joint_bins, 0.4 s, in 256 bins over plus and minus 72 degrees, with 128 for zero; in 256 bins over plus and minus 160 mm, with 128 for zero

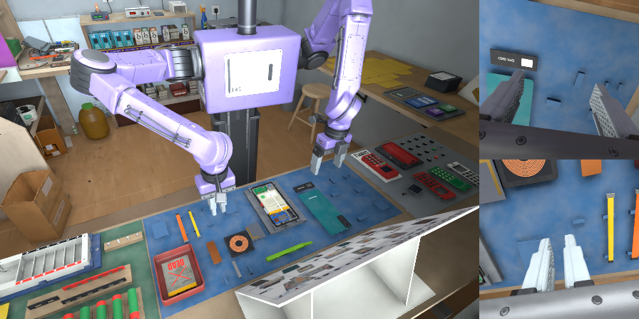R joints 114 49 52 112 76 78 26, 464 -213 48, 0 1 -100, 13 -99 -1, 17. L joints 150 -1 15 122 -4 -34 40, 413 159 73, 0 -1 -100, -12 99 -1, 82. Torso joints 730. Base. Camera 954 -294 618, -75 22 -62, 28 96 0

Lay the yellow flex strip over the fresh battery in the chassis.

132 138 122 127 126 130 116 45 128 128 128 128 128 128 128 222 128 128 128 128
